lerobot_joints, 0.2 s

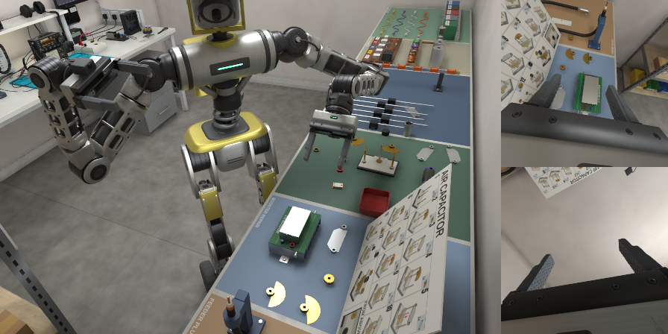R joints 22 45 46 132 -71 83 8, 331 -280 489, 66 74 -6, -72 66 20, 110. L joints 32 58 -33 133 -117 57 10, 426 123 235, 53 -60 -59, -75 -66 0, 77. Torso joints 445. Base. Camera 1045 -276 772, -76 25 -60, 37 93 -7
{"right_j1.pos": 22.1, "right_j2.pos": 45.1, "right_j3.pos": 46.4, "right_j4.pos": 131.7, "right_j5.pos": -71.3, "right_j6.pos": 83.5, "right_j7.pos": 8.5, "right_grip.pos": 100, "left_j1.pos": 32.2, "left_j2.pos": 58.0, "left_j3.pos": -33.5, "left_j4.pos": 133.1, "left_j5.pos": -116.8, "left_j6.pos": 57.2, "left_j7.pos": 10.3, "left_grip.pos": 70, "t1.pos": 445.1, "forward.pos": 0.0, "left.pos": 0.0, "turn_left.pos": 0.0}

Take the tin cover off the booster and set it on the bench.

{"right_j1.pos": 22.1, "right_j2.pos": 45.0, "right_j3.pos": 46.4, "right_j4.pos": 131.6, "right_j5.pos": -71.3, "right_j6.pos": 83.5, "right_j7.pos": 8.4, "right_grip.pos": 100, "left_j1.pos": 32.6, "left_j2.pos": 50.5, "left_j3.pos": -41.0, "left_j4.pos": 131.5, "left_j5.pos": -126.8, "left_j6.pos": 64.0, "left_j7.pos": 13.9, "left_grip.pos": 70, "t1.pos": 445.1, "forward.pos": 0.0, "left.pos": 0.0, "turn_left.pos": 0.0}
